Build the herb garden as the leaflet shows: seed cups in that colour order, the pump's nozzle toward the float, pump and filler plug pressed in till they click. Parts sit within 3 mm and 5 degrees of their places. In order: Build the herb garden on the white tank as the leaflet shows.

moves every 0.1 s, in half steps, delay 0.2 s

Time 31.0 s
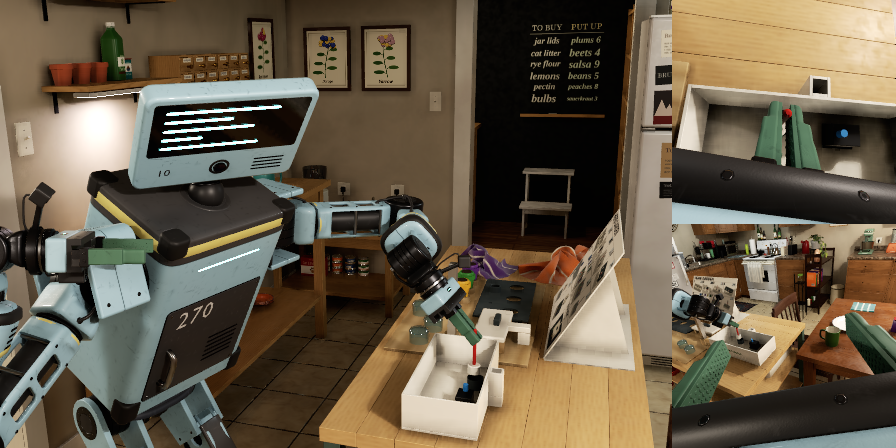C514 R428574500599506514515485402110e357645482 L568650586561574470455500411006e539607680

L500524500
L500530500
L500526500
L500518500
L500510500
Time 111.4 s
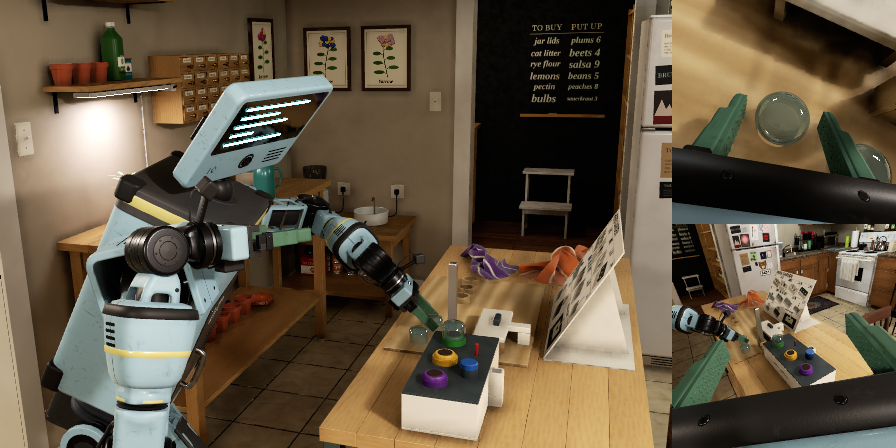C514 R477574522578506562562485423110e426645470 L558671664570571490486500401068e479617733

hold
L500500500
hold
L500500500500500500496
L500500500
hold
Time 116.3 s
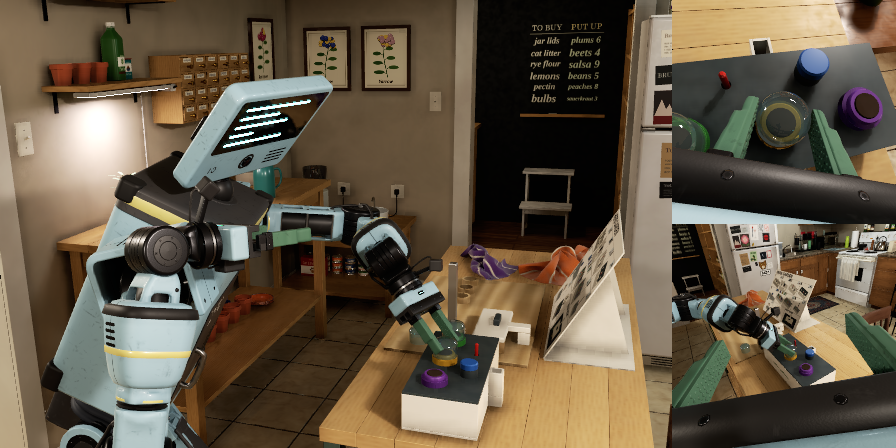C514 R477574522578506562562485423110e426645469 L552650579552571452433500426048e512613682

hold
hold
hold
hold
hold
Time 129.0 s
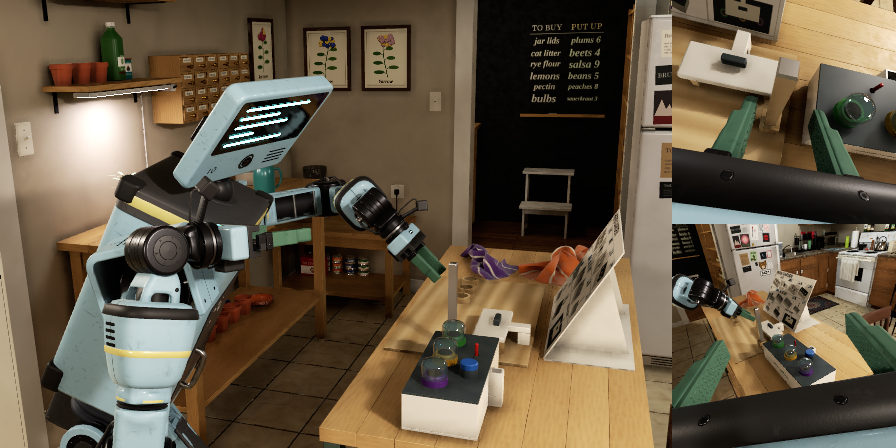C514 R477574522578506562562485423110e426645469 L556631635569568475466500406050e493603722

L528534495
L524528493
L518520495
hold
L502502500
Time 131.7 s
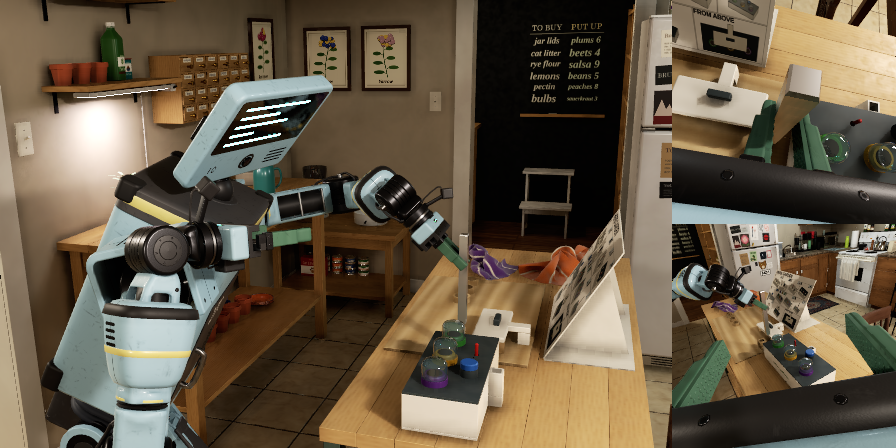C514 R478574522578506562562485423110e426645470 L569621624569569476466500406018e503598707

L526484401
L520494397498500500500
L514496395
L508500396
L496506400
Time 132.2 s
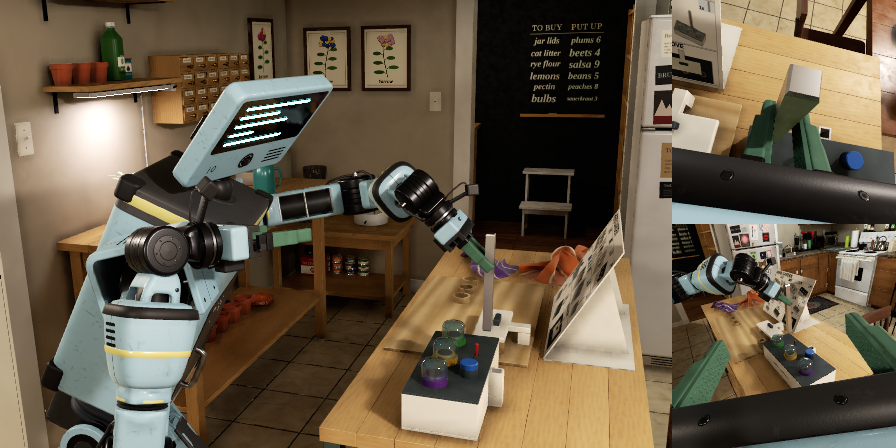C514 R478574522578506562562485423110e426645470 L577615597568569475466500406018e512593680

L487516410
L488532442
L493544472
L498532492e502510494
hold
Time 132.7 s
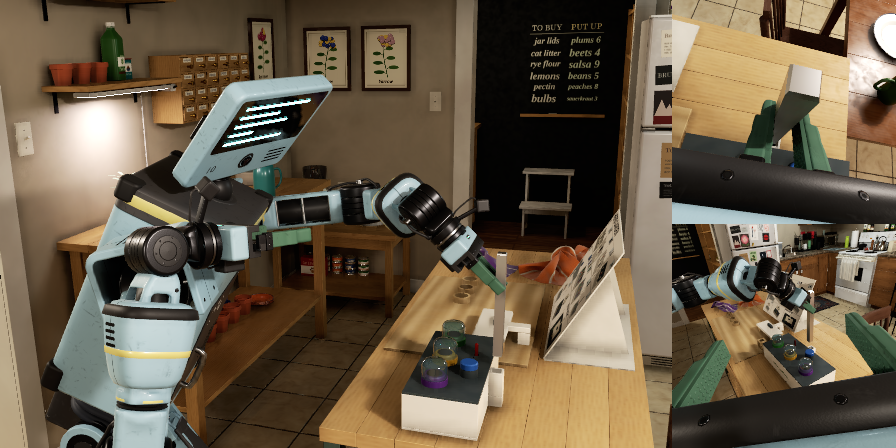C514 R477574521578506562562485423110e426645470 L576618572568569475466500406018e512594657

hold
hold
L500504504
L500510506498500502500
L498512504
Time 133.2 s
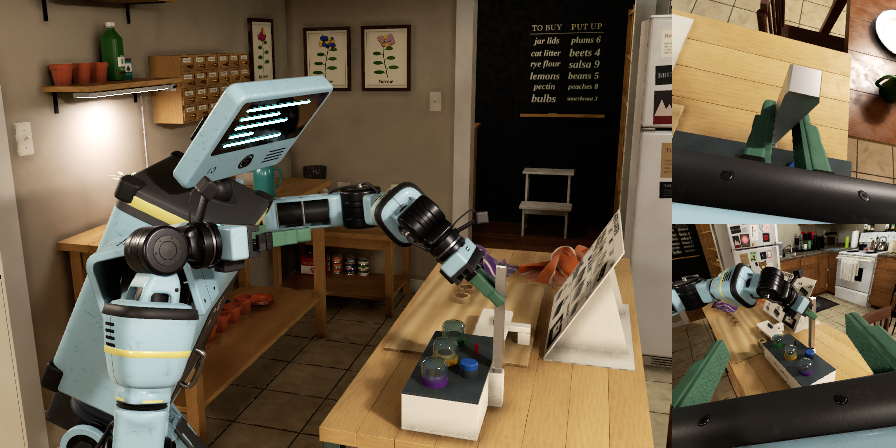C514 R477574522578506562562485423110e426645469 L576622571568569475466499406018e512595656

L498510500500500500500
L500508498
L500508500
hold
L500502500
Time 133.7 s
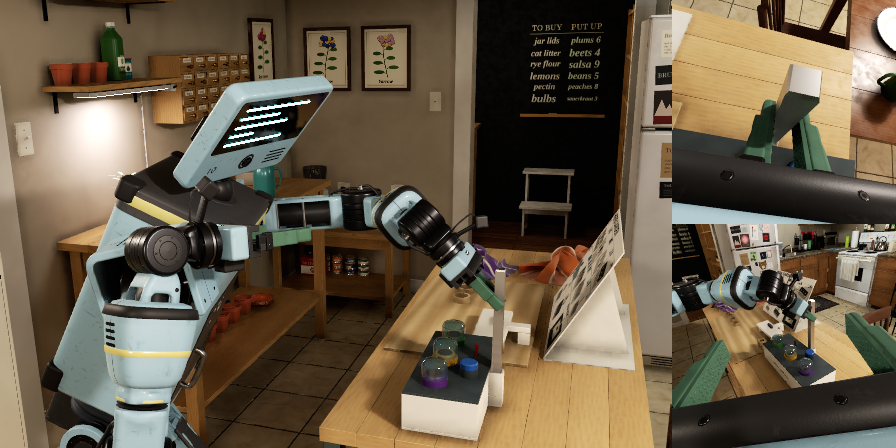C514 R477574522578506562562485423110e426645469 L576625572568569474466498406018e513597657

hold
hold
L500512502
L500524502
L500532502
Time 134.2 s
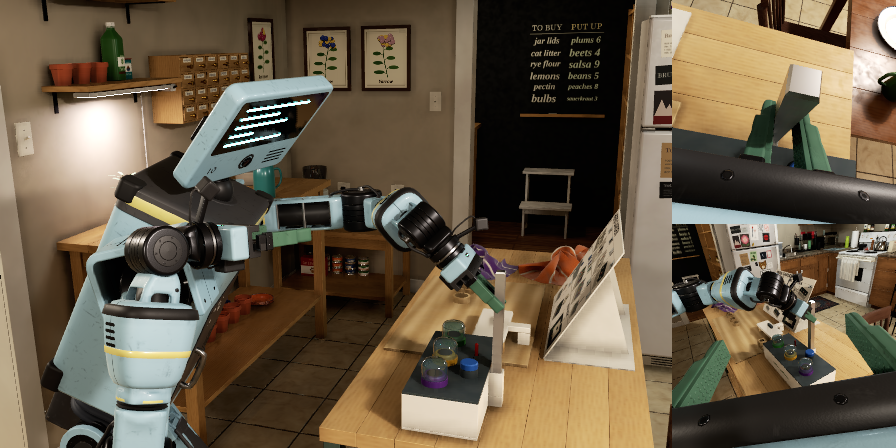C514 R477574522578506562562485423110e426645469 L576626572568569474466498406018e513597657

L500530500502500500500
L500530500
L500528502
L500524502
L500518502
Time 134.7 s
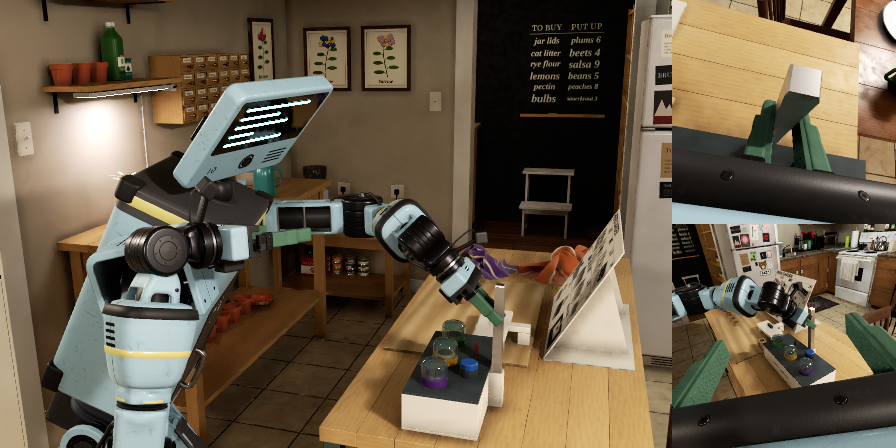C514 R477574522578506562562485423110e426645469 L576633571568569474466499406018e513601658

L500510502
hold
hold
L502506502502500502515
hold
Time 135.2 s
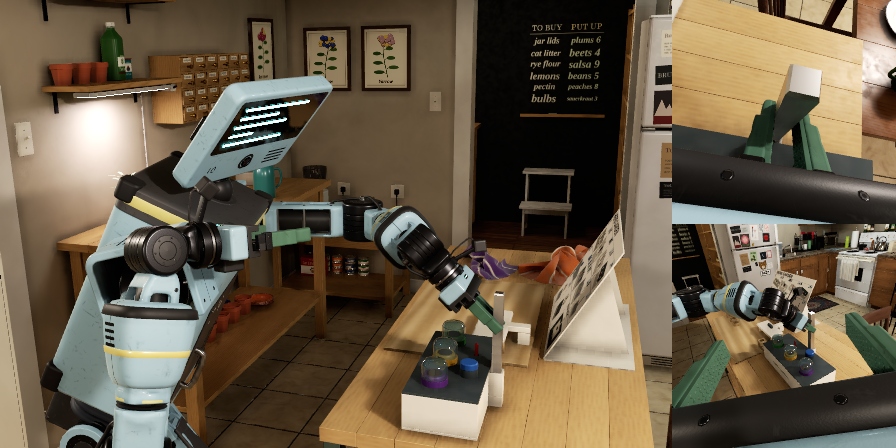C514 R477574522578506562562485423110e426645469 L575637571568569474466498406018e513603658

hold
hold
hold
hold
hold
L478494507
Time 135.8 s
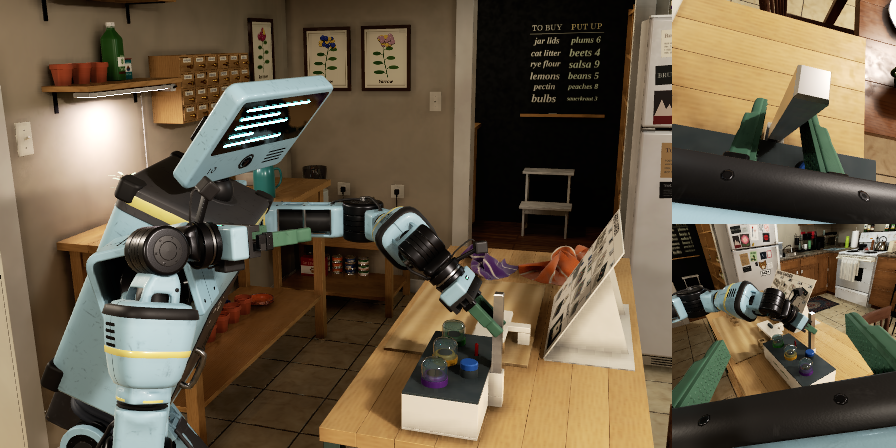C514 R477574522578506562562485423110e426645469 L576637572568569475466499406033e513603658

L459488516
L449482520
L447482526500500500538
L466492547
L493506572500500500500e497498574
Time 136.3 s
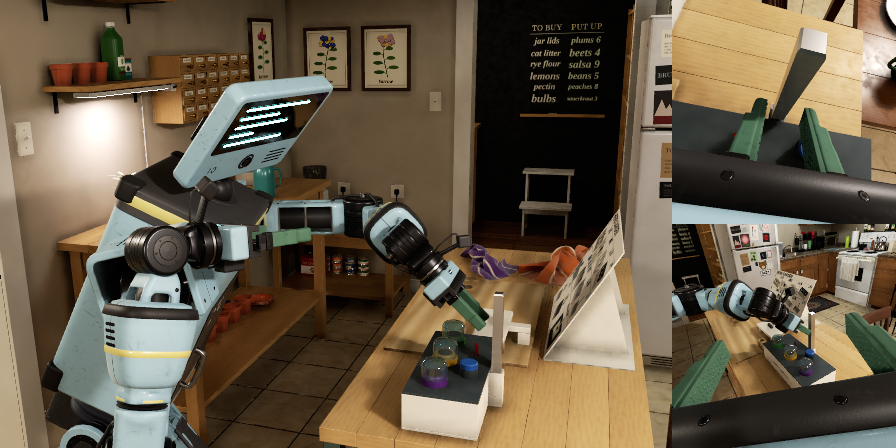C514 R477574522578506562562485423110e426645469 L567634575568569475466499406033e513602663

L521518587e493506582
L537524595500500500500e489514582
L540530597e485518581
L538526599500500498500e479516583
L534528601e473516583
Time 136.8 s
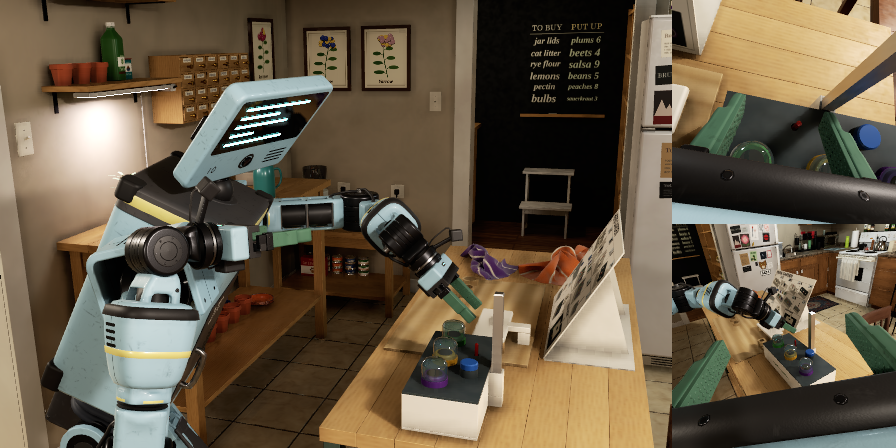C514 R477574522578506562562485423110e426645470 L568637594568569475466499406071e512603682

L530528601e471514575
L530528601e467512573
L530530601e464512569
L530528601500500498500e462510565
L528528599e464510555
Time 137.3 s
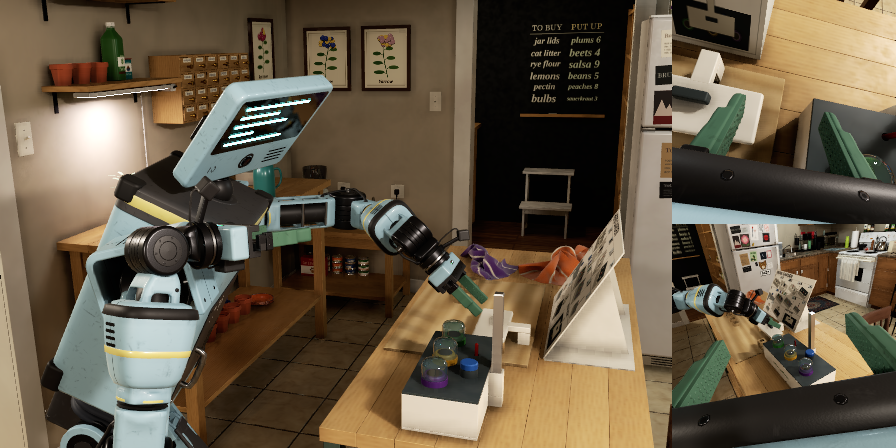C514 R477574522578506562562485423110e426645470 L578645624569568475466499406071e505607704

L525524587e468506545
L521518573
L512512542
L505504514
hold
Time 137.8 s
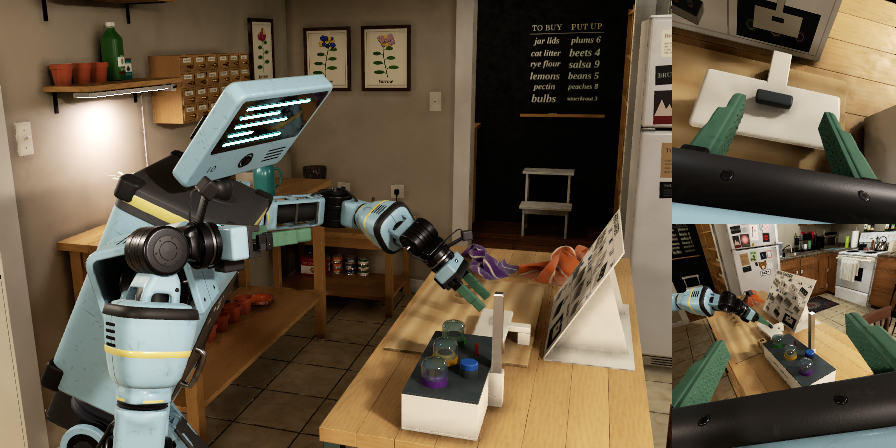C514 R477574522578506562562485423110e426645470 L584651647569567475466500406071e496610718

hold
hold
hold
L500498498
L500498496
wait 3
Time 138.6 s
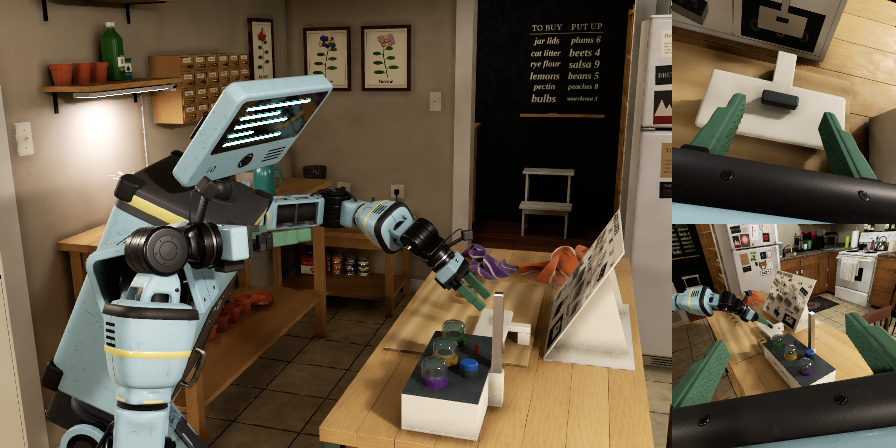C514 R477574522578506562562485423110e426645470 L585652648569567475466500406071e495610719

L516516497500500498500
L530530493
L532540491
L530538493
L522532495
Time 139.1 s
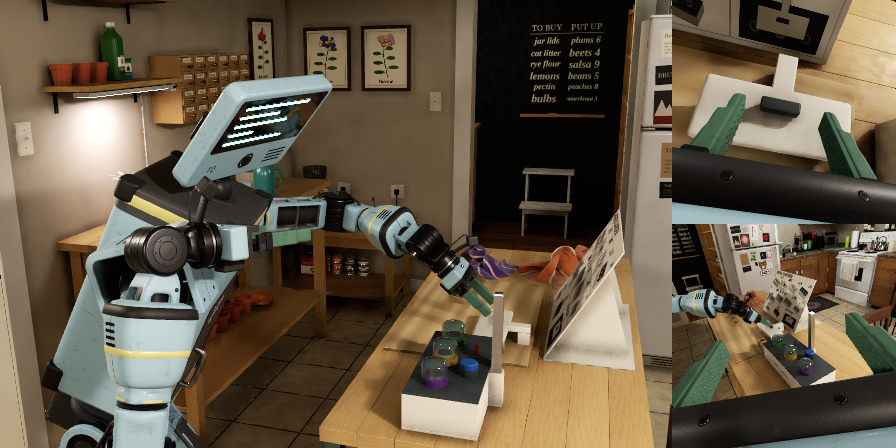C514 R477574522578506562562485423110e426645470 L589656647570567475466500406071e497612716

L512524496
L506512498
L502506500
hold
L500504502500498500460
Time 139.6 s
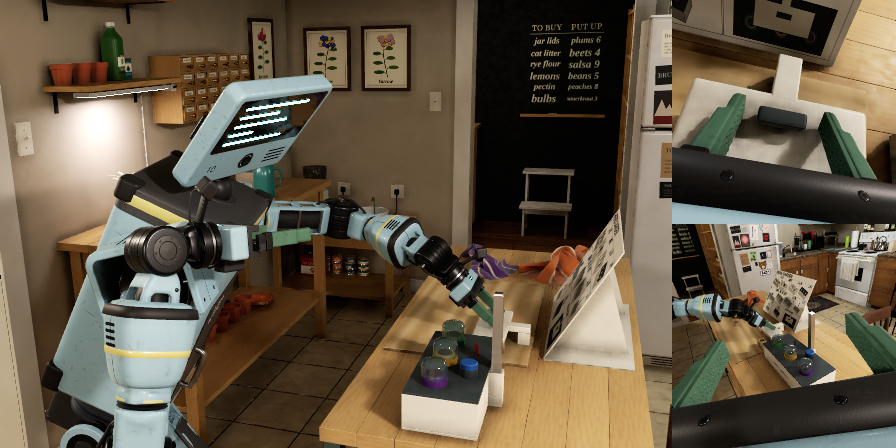C514 R477574522578506562562485423110e426645470 L593662646570566474466500406071e499615712

L500504502500498500460
L498504502502500502460
L498504502502500502460
L500504502502500500490
L500504502502500500490
L500504502502500502490
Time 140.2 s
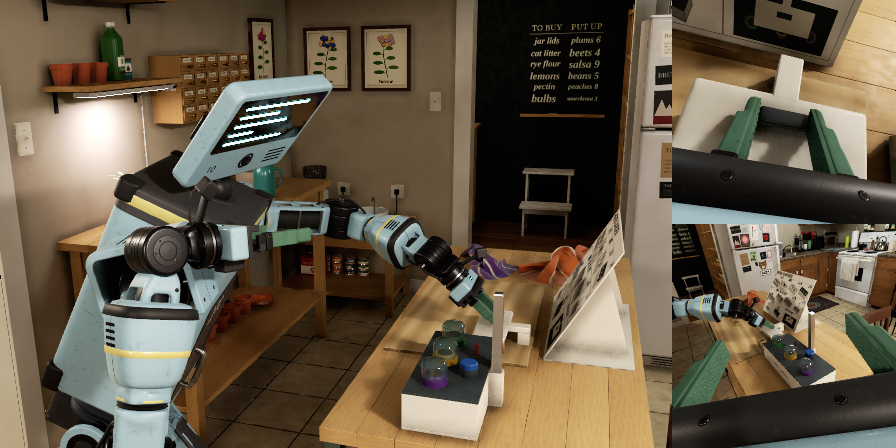C514 R477574522578506562562485423110e426645470 L593662646570566474466499406044e499615712

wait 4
L500490502
L500474502e502480502
L502458500e502474504
L500456498e500478504
L498474498e500488502
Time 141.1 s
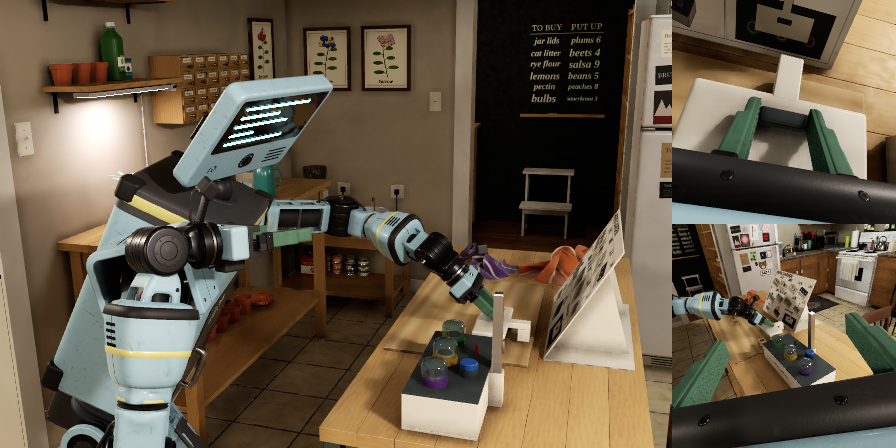C514 R478574522578506562562485423110e426645470 L594658646570567475466500406044e499614712

L500488500
hold
hold
L487478476
L474456451
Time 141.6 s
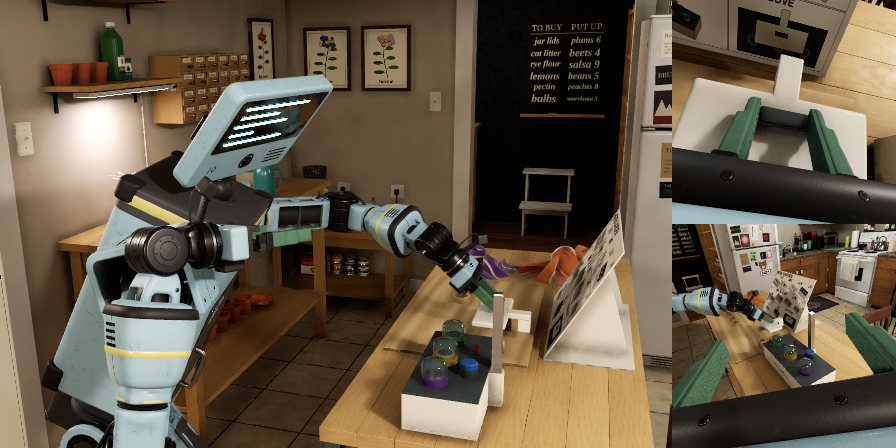C514 R478574522578506562562485423110e426645470 L593654646570567475466500406044e499611713

L466440435500500498500
L461438431
L461436429498500500500e517468473
L461436429e519464467
L461436429e519466463
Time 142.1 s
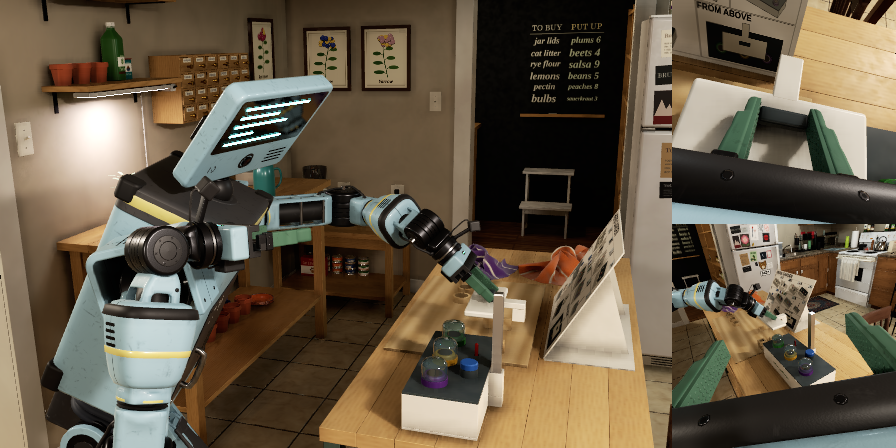C514 R477574522578506562562485423110e426645470 L586642633570566475466500406044e502607709

L461436429e519468459
L461436429e518464453
L463434429500500498500
L463436429498500498500
L461438431
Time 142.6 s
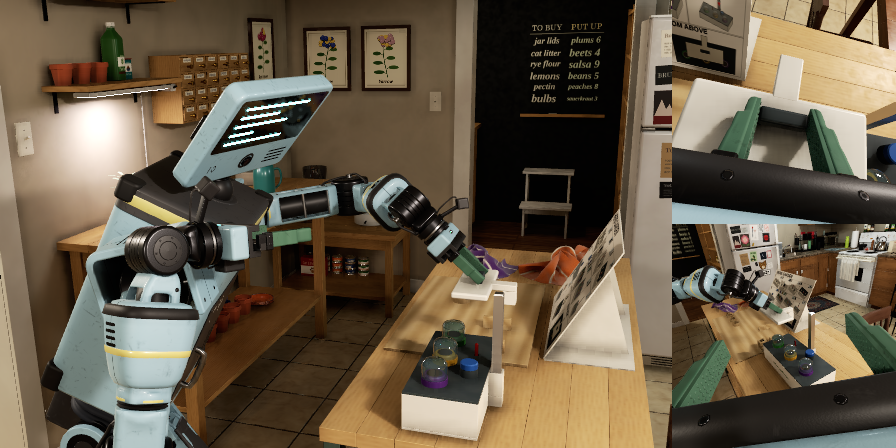C514 R477574522578506562562485423110e426645470 L575623612570566474466499406044e507597698

L461436431
L466442435
L472452447
L476462459e501472464
L487478478e497478478
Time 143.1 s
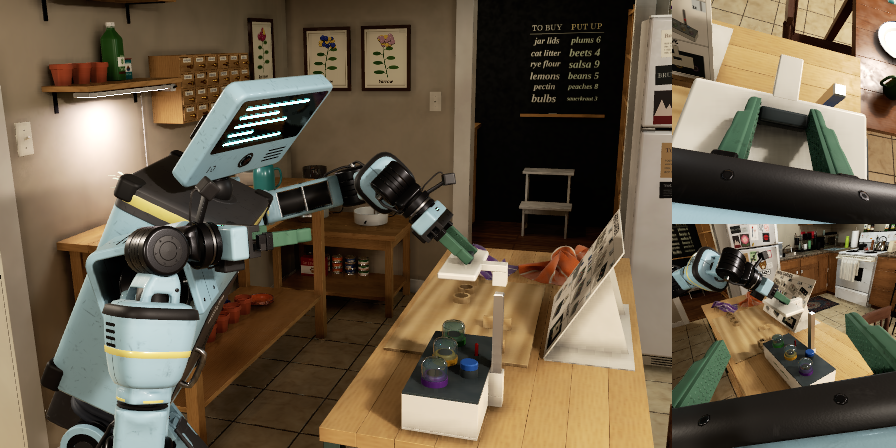C514 R477574522578506562562485423110e426645470 L565606593571566474466499406044e510587683

hold
L500500500
hold
L500500496
L497500476
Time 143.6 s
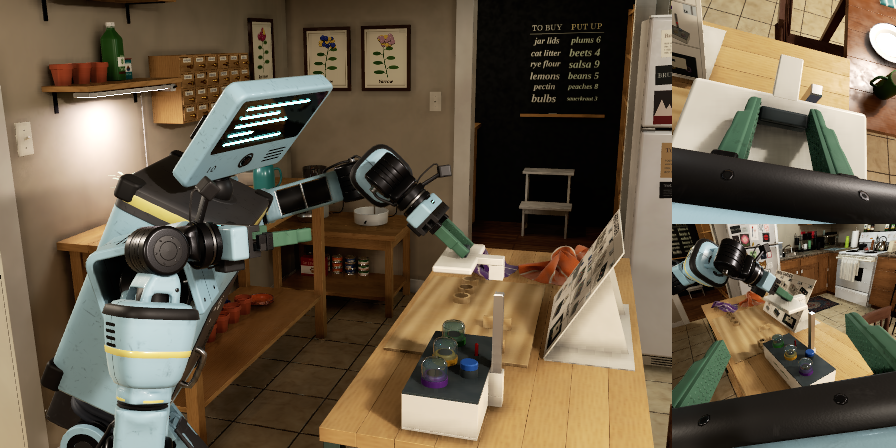C514 R477574522578506562562485423110e426645470 L562602589571566474466499406044e510583678

L494502456
L494504452
L496504458498500498500
L497504470
L497506480
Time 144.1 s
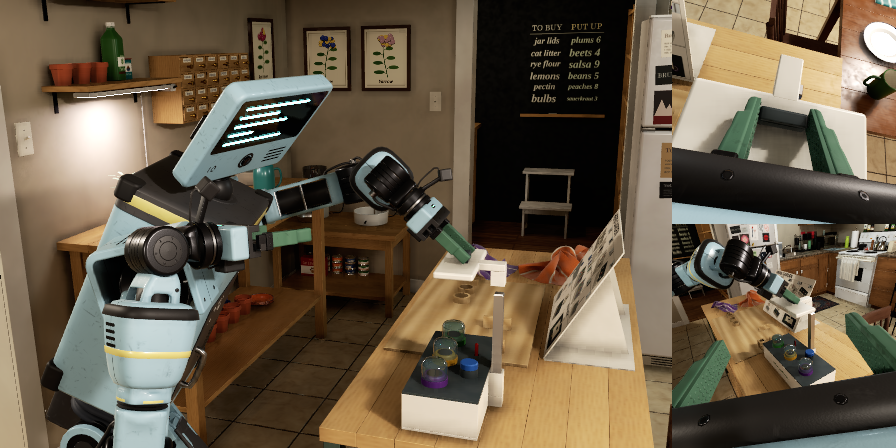C514 R477574521578506562562485423110e426645470 L561603580571566474466498406044e511583670

L498508488
L500508496
L500508500
L500508502
hold
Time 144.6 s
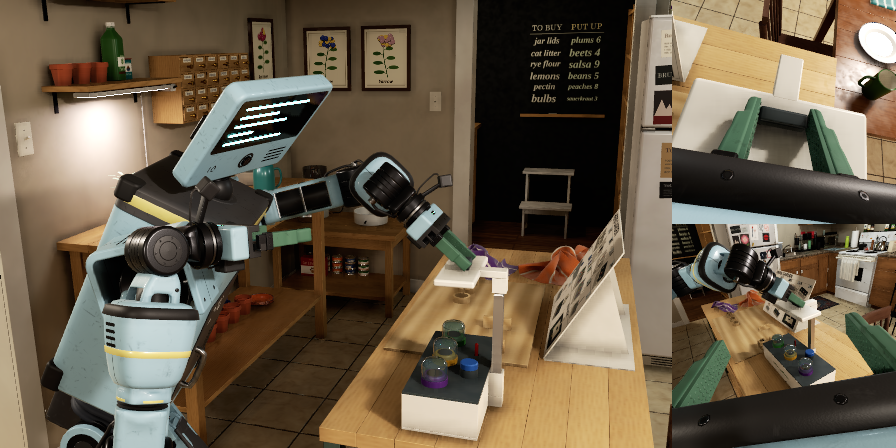C514 R477574522578506562562485423110e426645470 L561605576571565473466498406044e511584666

L498502500
hold
L500500500
L500502500
L500510500
L500518500
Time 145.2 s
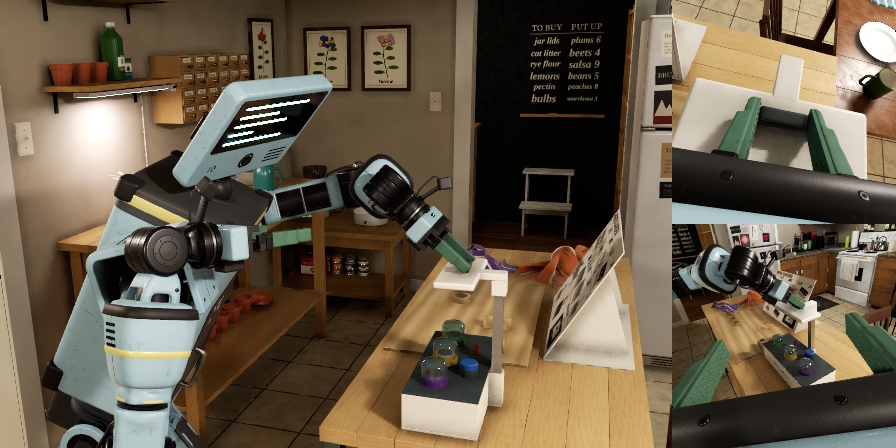C514 R477574522578506562562485423110e426645470 L561606577571565473466498406044e511584666

L500522500
L500522500
L500518500
L500514500
L500508500
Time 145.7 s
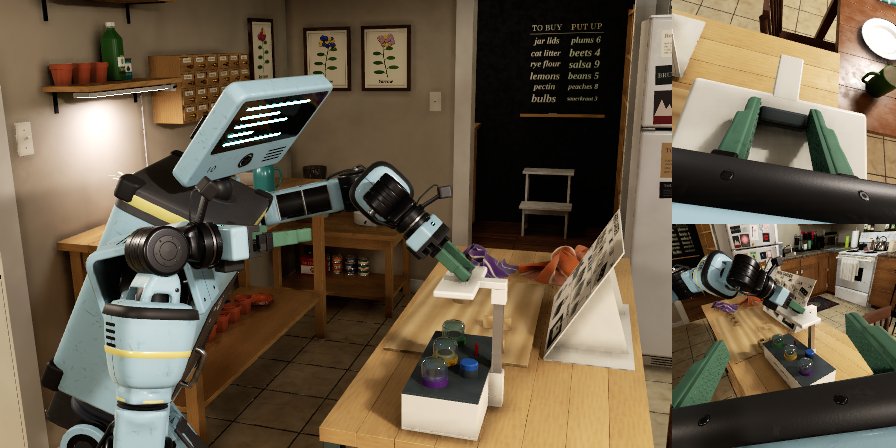C514 R477574522578506562562485423110e426645470 L561611576571565473466498406044e512587667

hold
hold
L498504500
L498506500
L500506500
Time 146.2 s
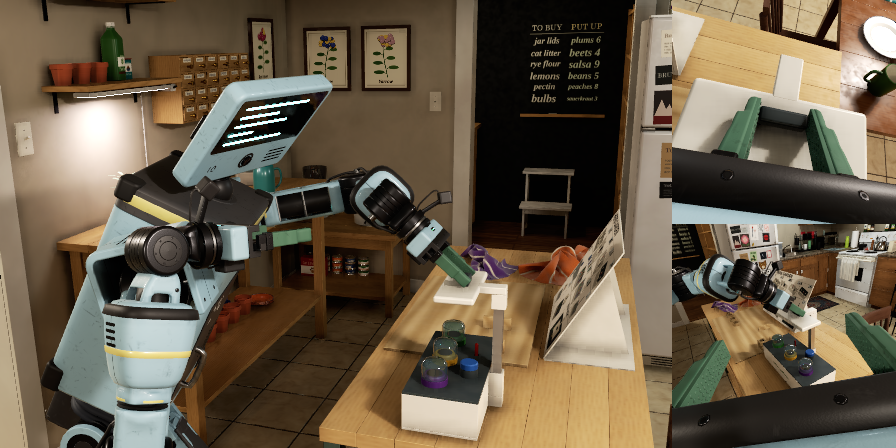C514 R477574522578506562562485423110e426645470 L561613576571565473466498406044e512588667

hold
hold
hold
L500506500502500504515
hold
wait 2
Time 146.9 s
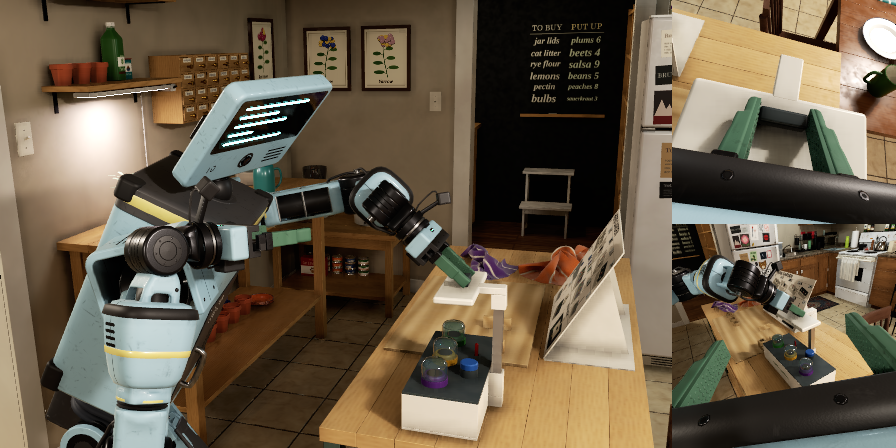C514 R477574522578506562562485423110e426645470 L561613576571565473466498406046e512588667

L500502500500500500500
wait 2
L502474500
L498444502
Re500500498 L476432509e490456506
L455438516
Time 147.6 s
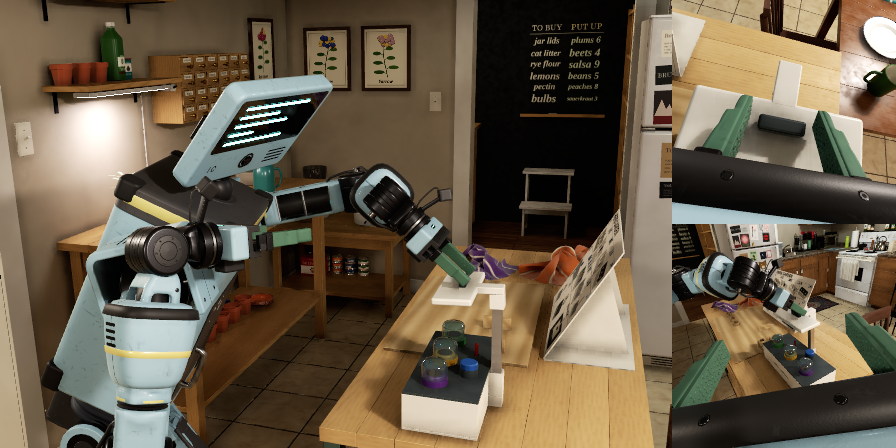C514 R478574522578506562562485423110e426645470 L561610577571565473466498406059e512588666

L435448524
L423462529
L431476527
L445482520
L470490511
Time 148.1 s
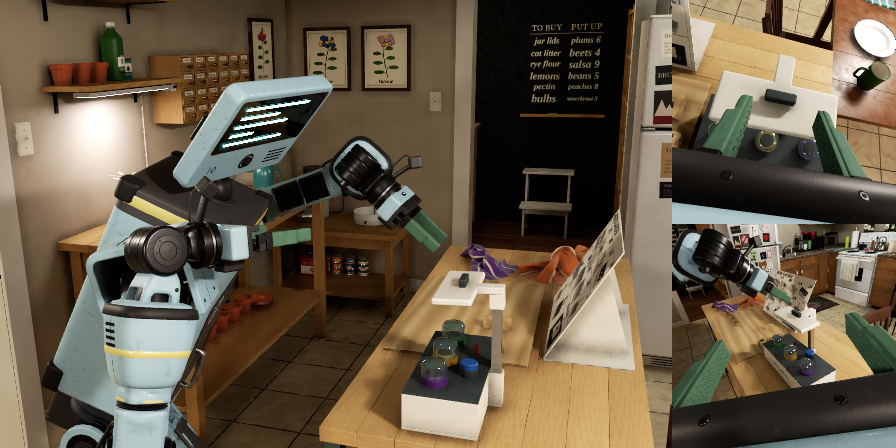C514 R477574522578506562562485423110e426645470 L545596582571565473466498406059e509578671

L490498502
hold
hold
hold
hold
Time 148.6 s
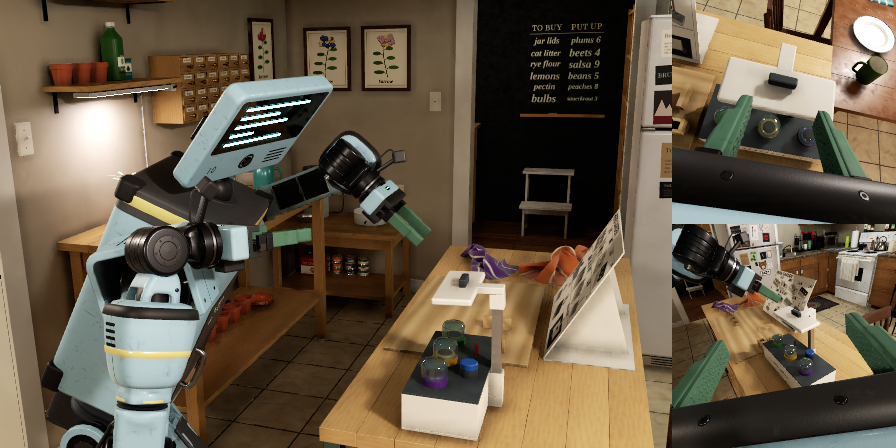C514 R477574522578506562562485423110e426645470 L540594584571565473466498406059e509576673

hold
hold
hold
hold
hold
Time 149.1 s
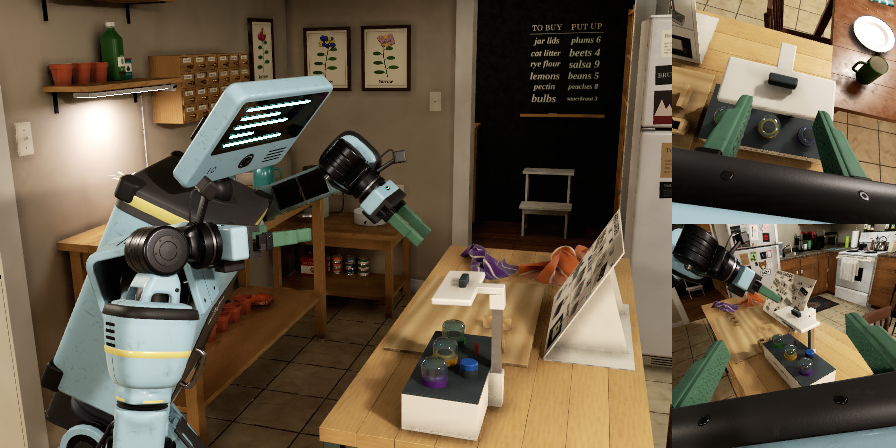C514 R477574522578506562562485423110e426645470 L540594584571565473466498406059e509576673

hold
hold
hold
hold
hold
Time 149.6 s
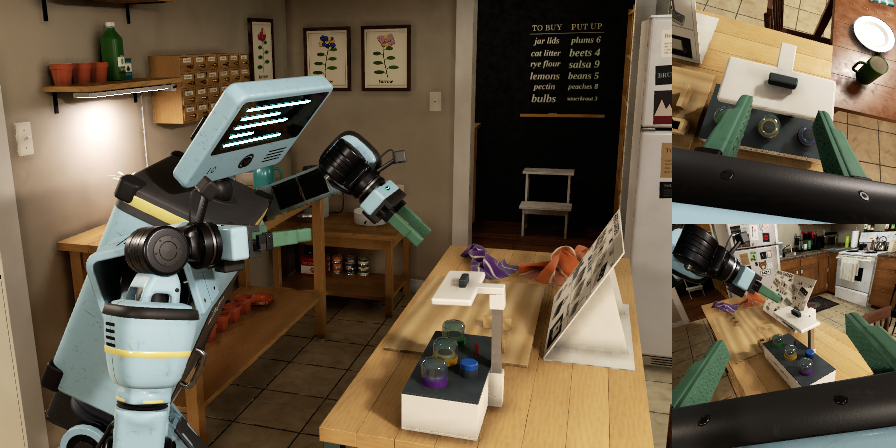C514 R477574522578506562562485423110e426645470 L540594584571565473466498406059e509576673

done
